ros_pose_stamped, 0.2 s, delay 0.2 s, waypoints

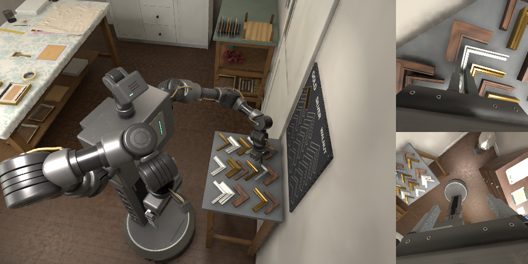R 394 -233 1476, 0 0 -100, 0 -100 0, 110. L 544 407 911, 25 -9 -96, -39 -92 -2, 11. Base. Camera 622 -438 2198, -31 53 -79, 87 49 -1
right_pose: {position: {x: 0.3938, y: -0.2331, z: 1.4756}, orientation: {x: 1.000, y: 0.000, z: 0.000, w: 0.000}}
right_gripper: {position: 0.1100}
left_pose: {position: {x: 0.5443, y: 0.4074, z: 0.9108}, orientation: {x: 0.971, y: -0.196, z: 0.134, w: 0.019}}
left_gripper: {position: 0.0108}
base: {forward: 0.0000, left: 0.0000, turn_left: 0.000}

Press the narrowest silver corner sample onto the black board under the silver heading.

right_pose: {position: {x: 0.3936, y: -0.2333, z: 1.4758}, orientation: {x: 1.000, y: 0.000, z: 0.000, w: 0.000}}
left_pose: {position: {x: 0.5579, y: 0.4125, z: 1.0144}, orientation: {x: 0.934, y: -0.210, z: 0.279, w: -0.073}}
left_gripper: {position: 0.0000}
